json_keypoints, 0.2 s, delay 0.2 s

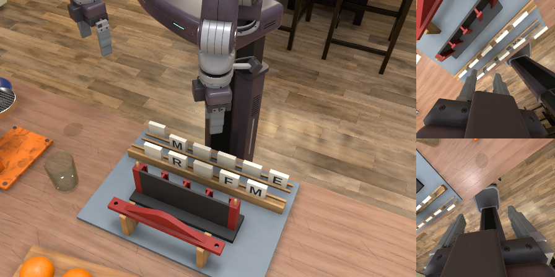R 349 -28 258, 0 0 -100, 0 -100 0, 94. L 290 372 231, 0 -1 -100, -49 -87 1, 38. Base. Camera 738 855 892, -45 -50 -74, -76 66 1
{"right": {"points": [349.4, -28.2, 378.3, 349.3, 28.8, 258.3, 349.3, -85.2, 258.3]}, "left": {"points": [290.7, 373.2, 350.9, 275.9, 346.6, 231.3, 304.4, 396.9, 230.6]}, "base": [0.0, 0.0, 0.000]}

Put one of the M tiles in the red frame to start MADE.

{"right": {"points": [349.8, -27.6, 378.2, 349.4, 29.3, 258.2, 349.4, -84.7, 258.3]}, "left": {"points": [260.2, 458.8, 273.7, 234.9, 443.0, 153.9, 283.3, 474.6, 153.4]}}
